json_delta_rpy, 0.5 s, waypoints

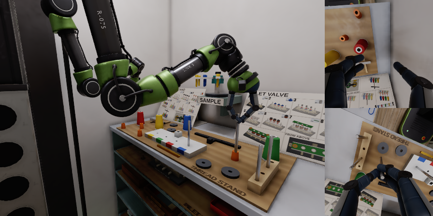R 468 -427 202, 4 -1 -100, -44 90 -3, 0, tips 0 -6 144, 12 5 146, -12 3 146. L 522 352 219, 8 10 -99, 18 98 12, 66, tips 0 42 146, 12 -41 147, -12 -41 147. Base. Camera -43 -630 327, 63 75 -18, 76 -64 -1

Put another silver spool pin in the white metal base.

{"right": {"position": {"x": 14.3, "y": 210.3, "z": 3.4}, "rotation": {"roll": -0.9, "pitch": 0.0, "yaw": 7.6}, "thumb": {"thumb_x": 0.0, "thumb_y": 2.8, "thumb_z": -1.1}, "index": {"index_x": 0.0, "index_y": -2.1, "index_z": -0.9}, "middle": {"middle_x": 0.0, "middle_y": -2.8, "middle_z": -1.1}}, "left": {"position": {"x": 0.1, "y": 0.2, "z": -0.1}, "rotation": {"roll": -0.1, "pitch": 0.0, "yaw": 0.0}, "grip": 0.53, "thumb": {"thumb_x": 0.0, "thumb_y": 0.6, "thumb_z": 0.1}, "index": {"index_x": 0.0, "index_y": 0.7, "index_z": 0.3}, "middle": {"middle_x": 0.0, "middle_y": 0.7, "middle_z": 0.3}}}
